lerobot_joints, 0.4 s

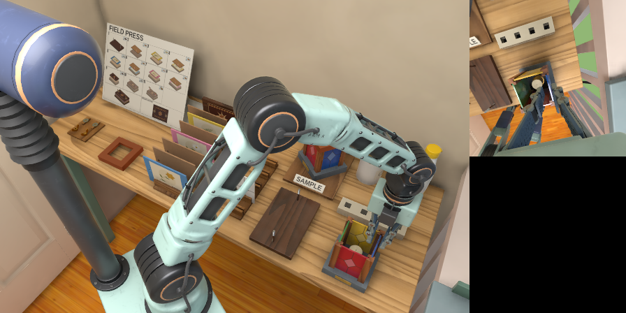R joints 3 30 -14 99 9 52 -48, 519 -125 994, 0 -1 -100, 45 -89 1, 20. Torso joints 394. Base. Camera -24 -373 1846, 34 59 -73, 85 -53 -3
{"j1.pos": 3.1, "j2.pos": 30.4, "j3.pos": -14.5, "j4.pos": 98.5, "j5.pos": 8.7, "j6.pos": 52.0, "j7.pos": -47.6, "grip.pos": 14, "t1.pos": 394.0, "forward.pos": 0.0, "left.pos": 0.0, "turn_left.pos": 0.0}

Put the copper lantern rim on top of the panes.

{"j1.pos": -6.0, "j2.pos": 24.4, "j3.pos": -13.6, "j4.pos": 102.8, "j5.pos": 6.4, "j6.pos": 53.5, "j7.pos": -36.7, "grip.pos": 35, "t1.pos": 394.0, "forward.pos": 0.0, "left.pos": 0.0, "turn_left.pos": 0.0}
